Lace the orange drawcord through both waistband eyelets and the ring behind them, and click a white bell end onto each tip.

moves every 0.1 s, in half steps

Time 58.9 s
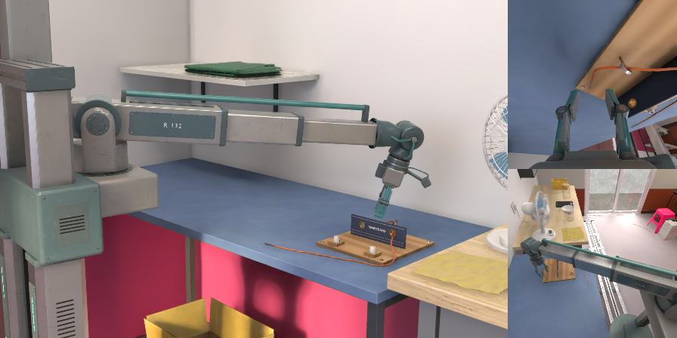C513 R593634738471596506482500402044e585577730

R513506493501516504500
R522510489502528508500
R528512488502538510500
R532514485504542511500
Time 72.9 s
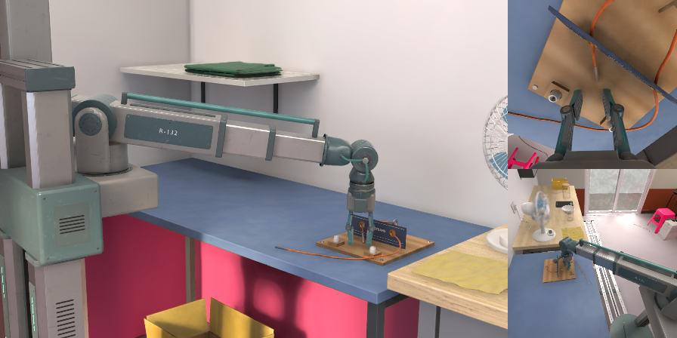C513 R573642700501600508598500481034e547582696

R499482527494492501500
R498474539492488502500
R498468549490486500500
R498468551490486500500
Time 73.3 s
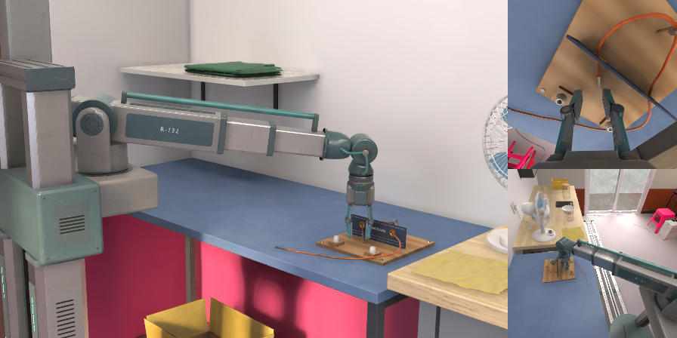C513 R573639705500600504599500487034e548579702

R498474541492488500500
R500480529496492501500
R499490515
hold
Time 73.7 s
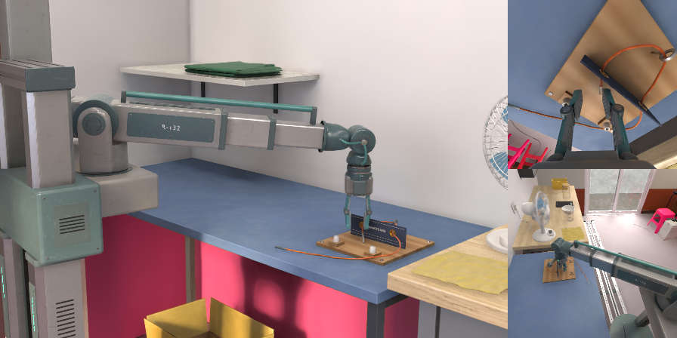C513 R573635711500600500600500492034e548576709

R501500504500498500500
R500500502
hold
hold
hold
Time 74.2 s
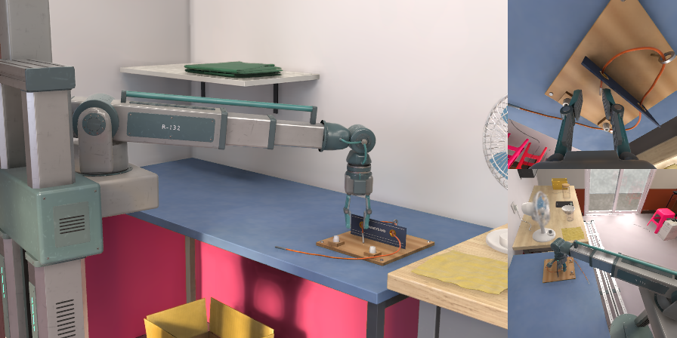C513 R573635711500600500600500493034e548576709

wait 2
R504502497496508501484
R507504494492518502500
R513508493488528502500
R514510491486534503500
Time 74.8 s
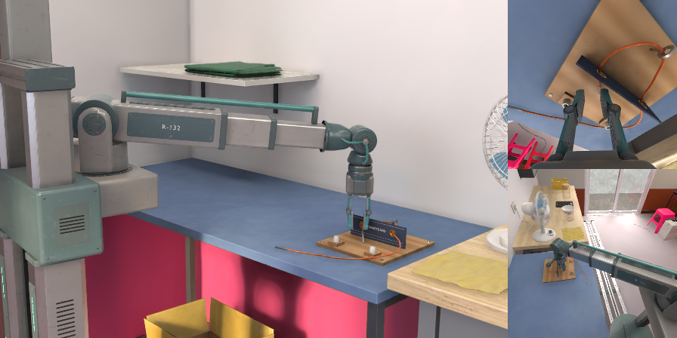C513 R574635711499600497599500485021e549576710

R516516491486536503500
R514522491488532502500
R511526496
R506524499496510501500
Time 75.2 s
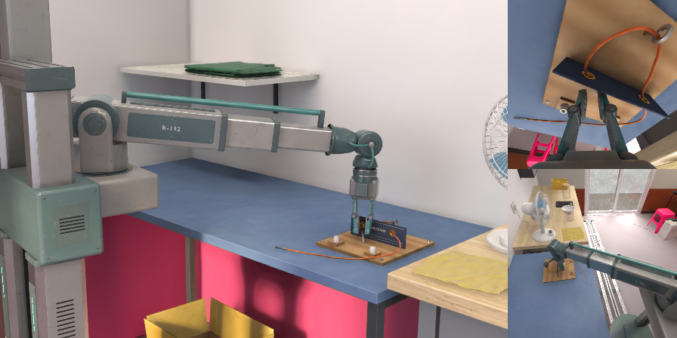C513 R576639709497599490595500467018e553579712

R502516500
R500508500
hold
R500500500500500500482
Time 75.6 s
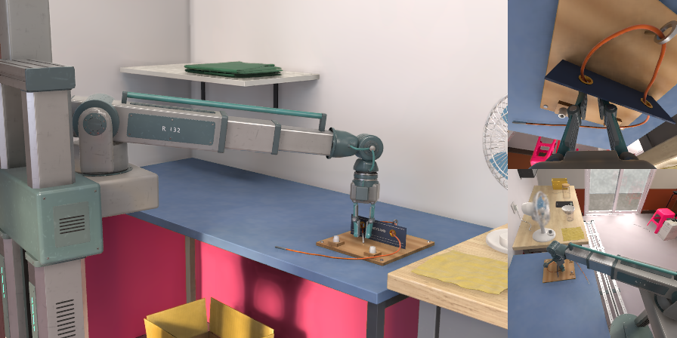C513 R576641709497599490594500466018e554581713

R500500500
hold
hold
hold
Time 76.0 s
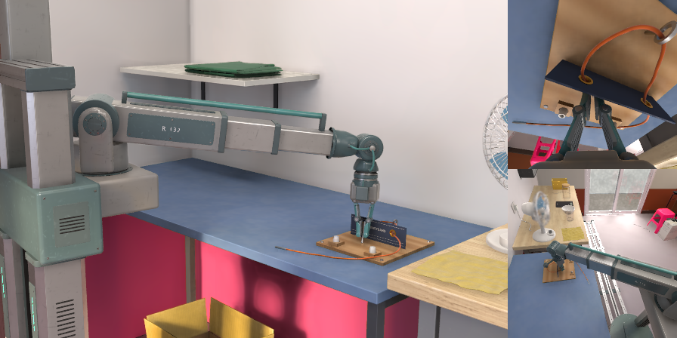C513 R576641709497599490594500466005e554581713

hold
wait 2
R493498493
R485494485
R466484472504502499500
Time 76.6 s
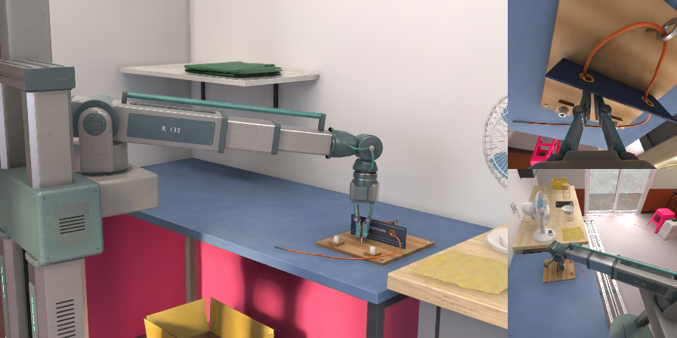C513 R575640709497599490594500466005e553581712

R449474459510504498500
R430464455519510492500
R419458453528514488500
R411454455536518485500
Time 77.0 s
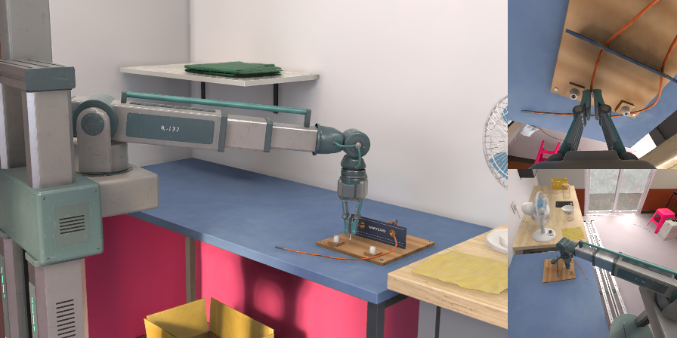C513 R566635702500600499592500462005e541576702

R411456455537520482500
R419460461535520483500
R432466467533518483500
R451474479533518481500
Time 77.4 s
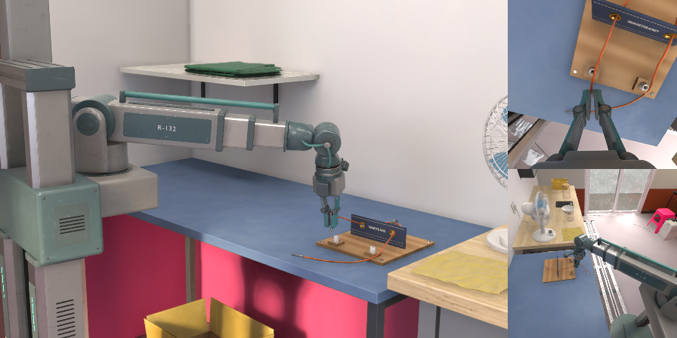C513 R552629695511598519588500452005e521571687

R467484490534518479500
R486494501534520479500
R500500510534520477500
R514506518534520475500
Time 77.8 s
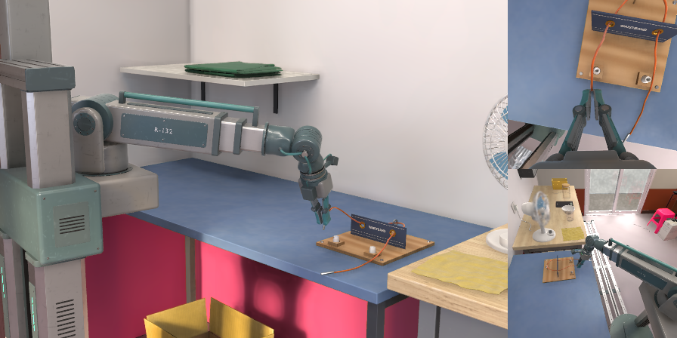C513 R548627694525590536582500442005e509573678

R521512522533520473500
R528514525533520473500
R528516525533520473500
R528518525529520474500
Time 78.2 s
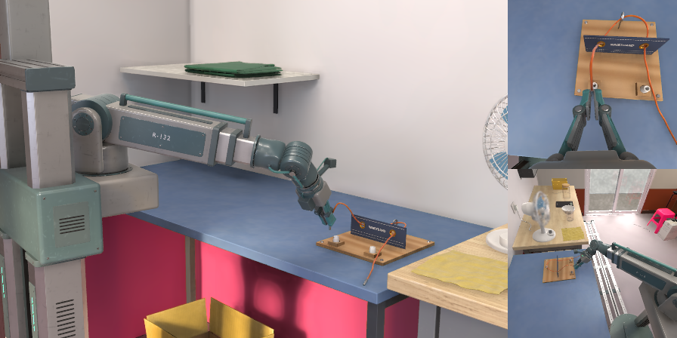C513 R552629699543577548575500433005e504581676

R523522522526518476500
R515526515517512482500
R507530507
R502528502
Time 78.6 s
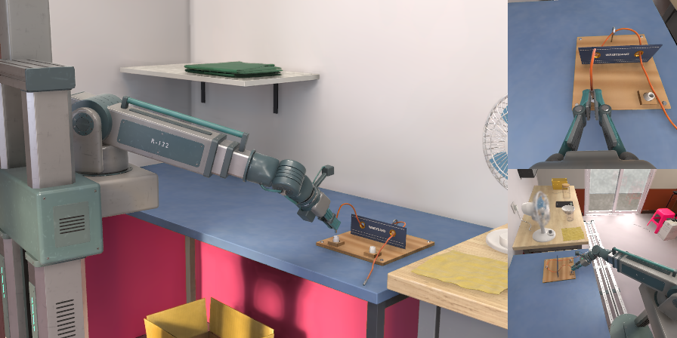C513 R555633701555565552569500428005e500589677

R502524500
R500516500
hold
hold
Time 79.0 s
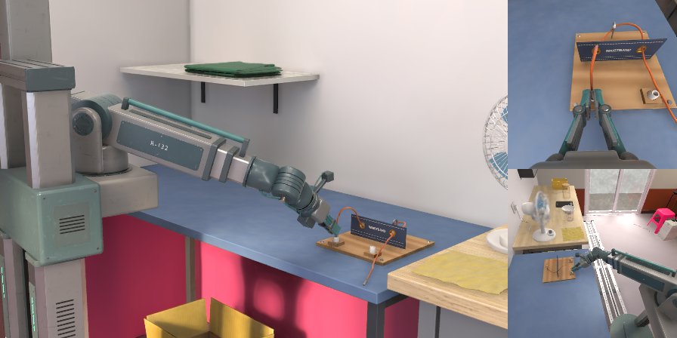C513 R555636701555565552569500428005e500592676

hold
hold
hold
R500506500
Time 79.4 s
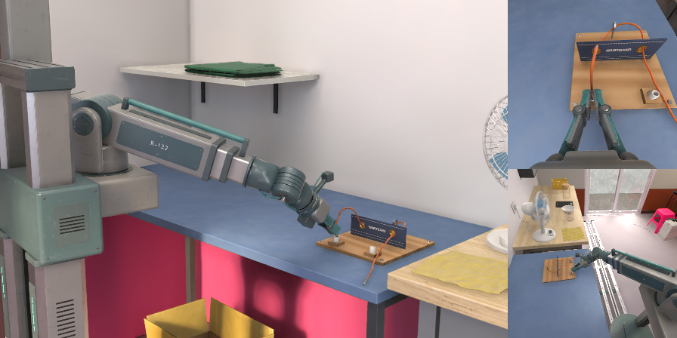C513 R555636701555565552569500428005e500592677

R500510500
R502516500
R502518498
R502520498
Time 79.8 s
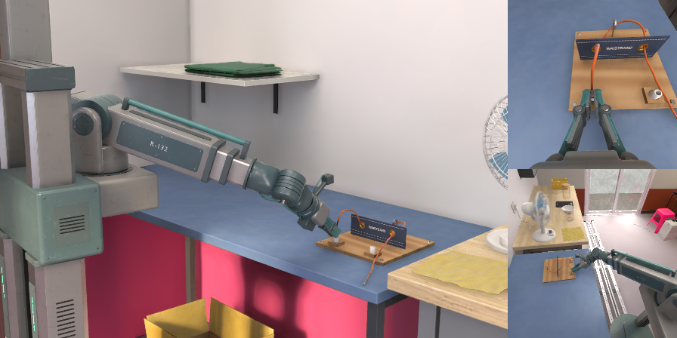C513 R555638702555565553569500428004e501594676

R500520498
R500522498
hold
hold
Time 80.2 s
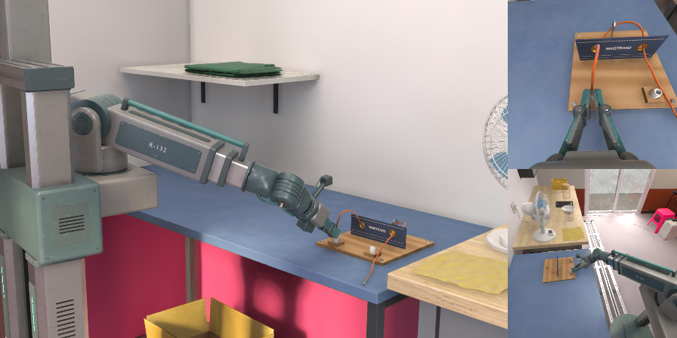C513 R555638701557563554569500427004e500595676

R502512500495500505500
R502504500
R502496500
R502490500
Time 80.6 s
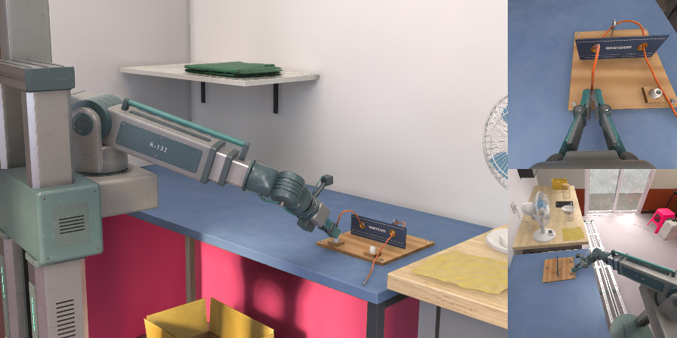C513 R555638701556564553569500427004e500594676

R500488500
R500490500
hold
hold
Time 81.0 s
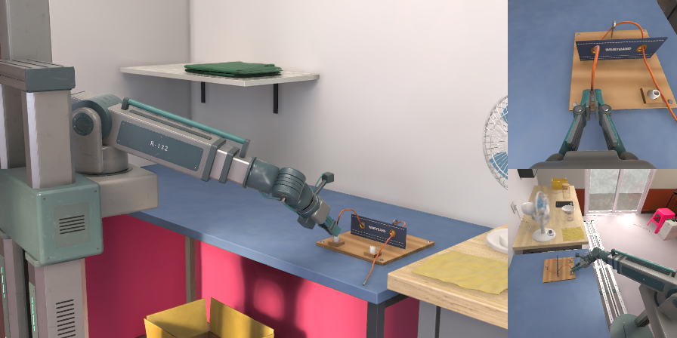C513 R555637701555565552569500427004e500592677

hold
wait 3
R500502500
R500506500
R500508500
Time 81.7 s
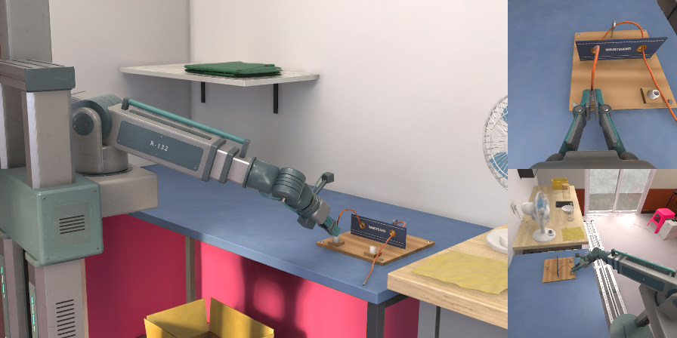C513 R555637701555565552569500427004e500593677

R500508500500500500524
R500506500
hold
hold
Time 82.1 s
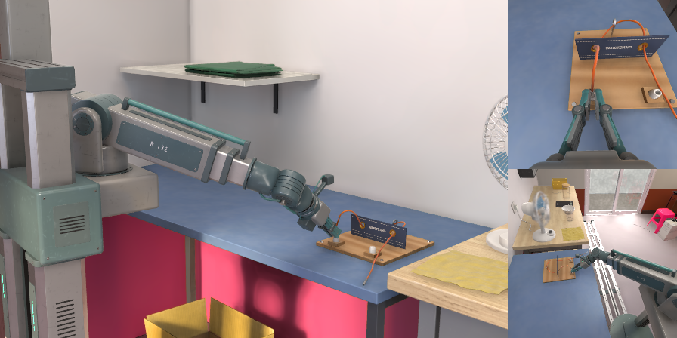C513 R555638701555565552569500427011e501594676

hold
hold
R500500498
R495496495498500502500
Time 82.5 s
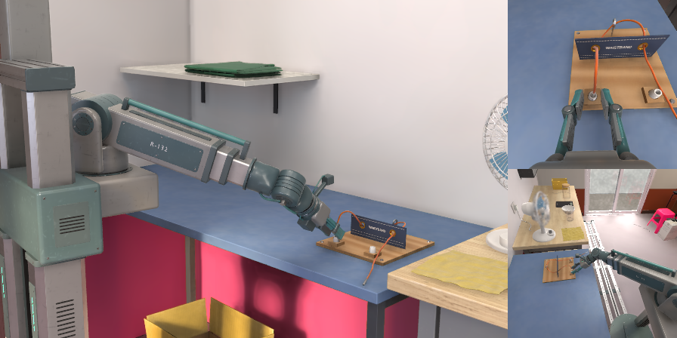C513 R555638701555565552569500427030e501594676

R487490488497500505500
R477480476491500508500
R468474464488500513500
R468474451485496515500
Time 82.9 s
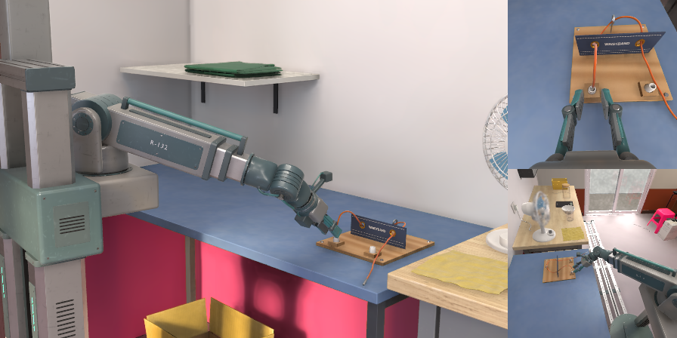C513 R552635698553569550569500427030e499589675

R471478438481494518500
R483486424478490521500
R491494414476486523500
R506500407473484526500
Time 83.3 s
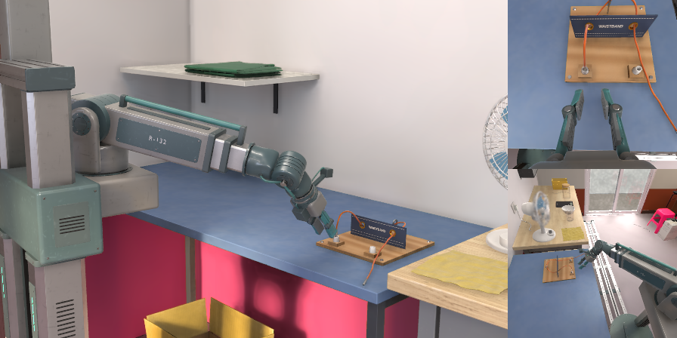C513 R548633687542580543572499431030e501582669

R519504402471482526504
R535508403469482527500
R548510405469482527500
R554514405466482525500
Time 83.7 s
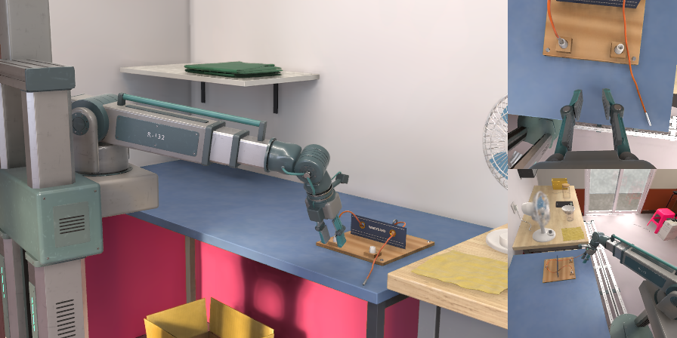C513 R553634670525591532579500439034e515578660

R559514407466480525500
R559514407464480524500
R559514408464482522500
R552512416467484519500
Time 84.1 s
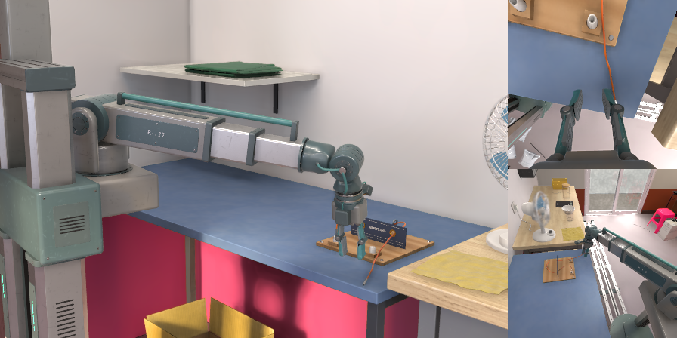C513 R561636657511598518585500447034e534577654

R545512428471486516500
R532508447478488513500
R523506463485492507500
R512504479491496504500
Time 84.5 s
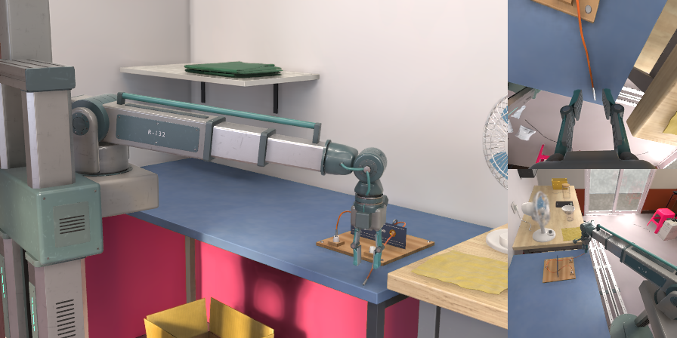C513 R569638644501600502589500454034e545578651

hold
hold
R500500502500500500500
hold
hold
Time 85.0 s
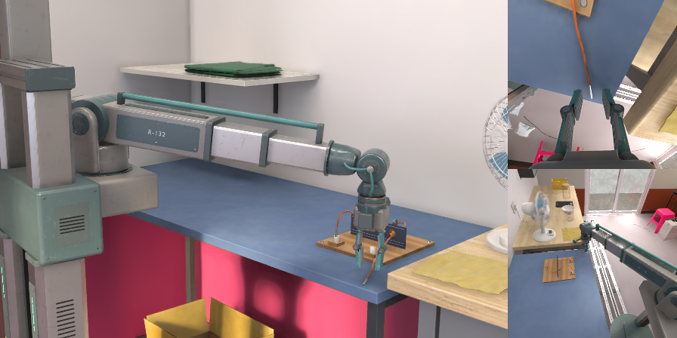C513 R570638643500600500589500455034e546578651

R500500500
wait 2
R501504504500496500486
R502510508500494500500
R502522518500488500500
R503530524500484500500
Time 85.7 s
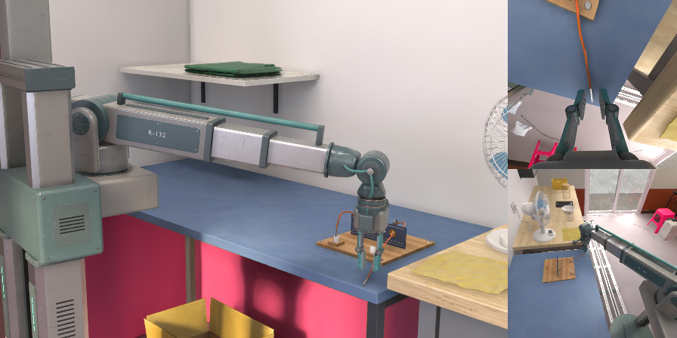C513 R570639645500600500591500458022e546579652

R500536522500484500500
R502536518500488500500
R500532510
R501524506
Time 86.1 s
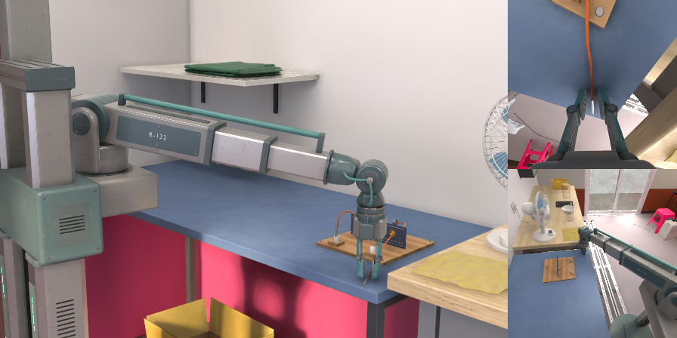C513 R570646648500600500594500465020e546584655

R500514502
hold
hold
R500502500500500500490
R500502500500500500490
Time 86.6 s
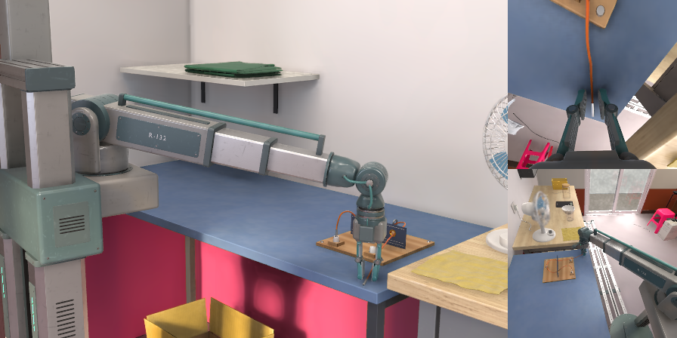C513 R570647648500600500594500465020e546586655

R500502500500500500490
R500502500500500500483
hold
hold
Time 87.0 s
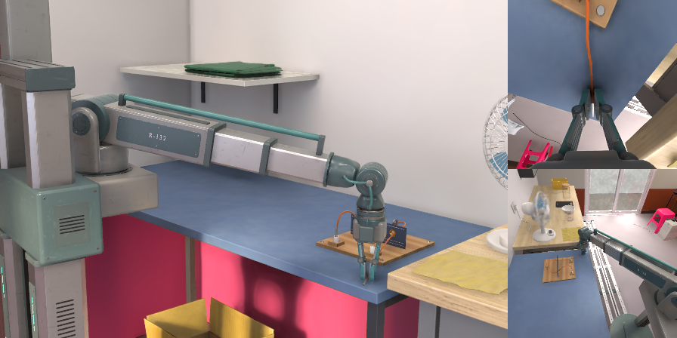C513 R570647648500600500594500465003e546586655

hold
hold
hold
hold
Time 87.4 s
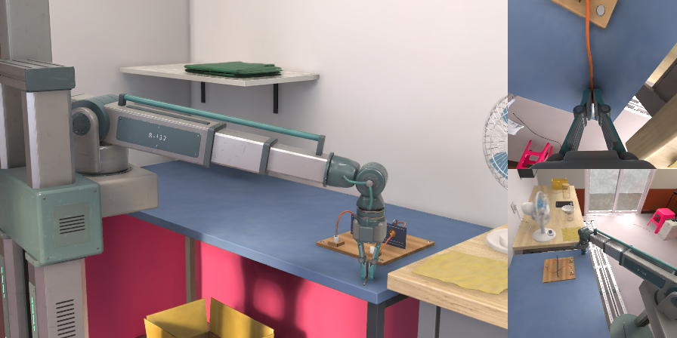C513 R570647648500600500594500465003e546586655

hold
R500498500
R500490502504500499500
R503478504508502498500
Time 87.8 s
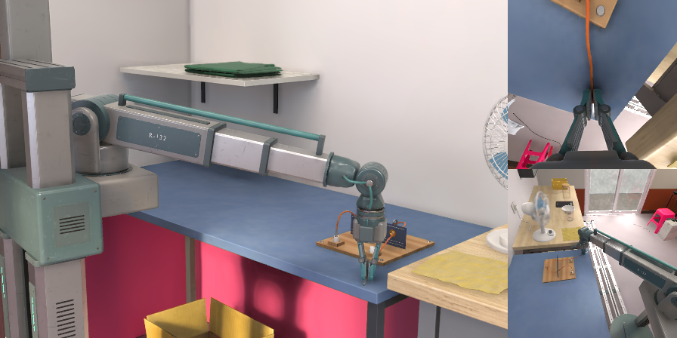C513 R570646648500600500594500465003e546586655

R504458507513504495500
R506442511519506492500
R508436521528508488500
R510442531536510485500
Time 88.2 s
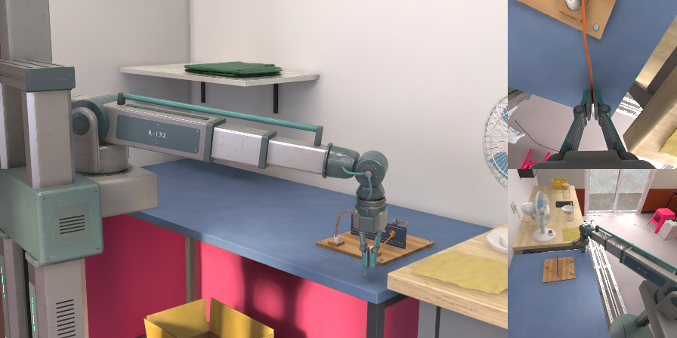C513 R571638650504599510593500462003e545579652

R514454540541510481500
R516464548543512481500
R516472550545512479500
R516476550545512479500
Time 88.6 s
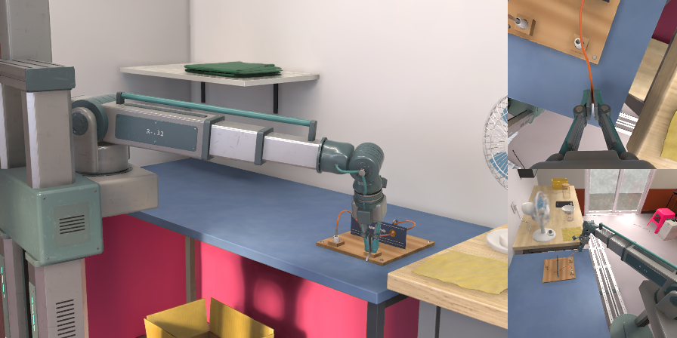C513 R573631657516593532590500456003e541576647

R514478550544512477500
R514480550544512477500
R512484551542514475500
R512486551542514475500
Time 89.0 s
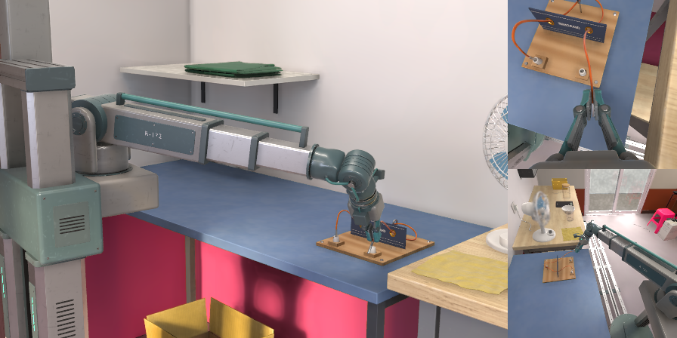C513 R575628665528581551587500451003e535580645

R511490553542512475500
R511492553542512473500
R511496553542512473500
R510498551539512472500
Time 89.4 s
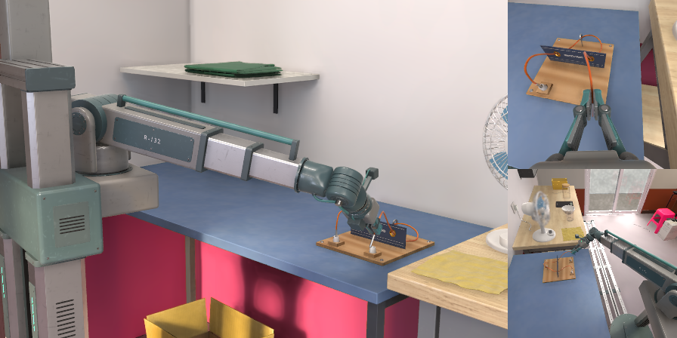C513 R578627675545559567583500444003e529588646

R510500549538512474500
R509502543532510477500
R506512531523508483500
R504522518
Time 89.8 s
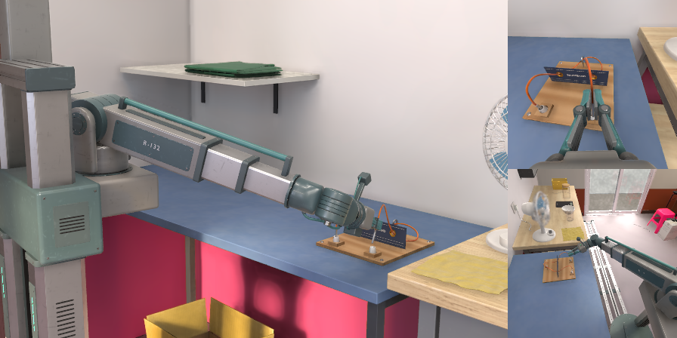C513 R579627682556539573579500439003e525598649

R502526508
R500524502
R500516500500500500500
hold
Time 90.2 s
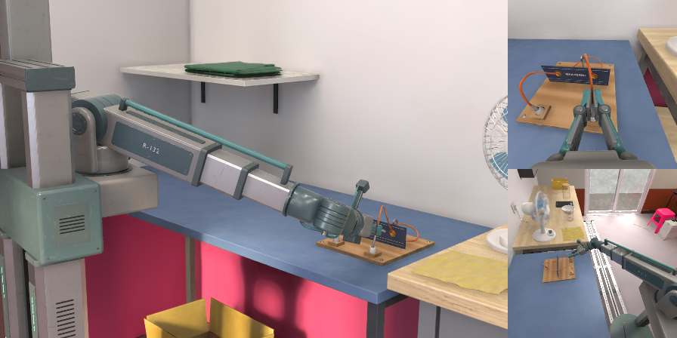C513 R579631683557536573579500438003e524603650

hold
hold
hold
hold
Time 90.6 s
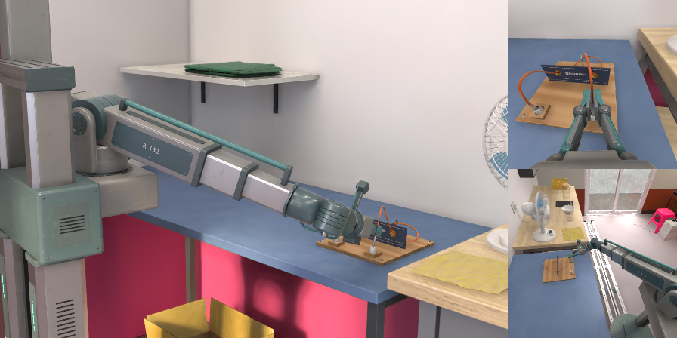C513 R579631683557536573579500438003e524603650

R497502495
R492504489
R489508486
R489512488
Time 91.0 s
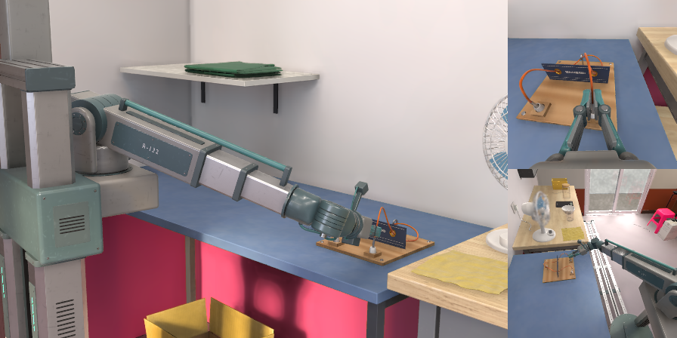C513 R578632681557536573579500438003e523604649

R492516491
R495518495
R497520496
R500524498
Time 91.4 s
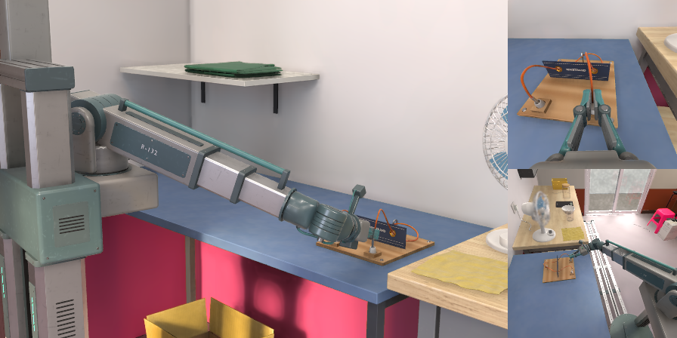C513 R577633681558535574579500438003e523605648

R502524498
hold
hold
hold
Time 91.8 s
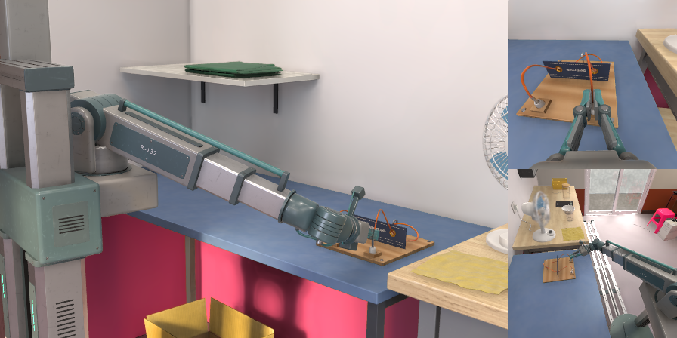C513 R577633681558533574579500438003e522606647

R502514498
R502506498
R502498498
R502490500
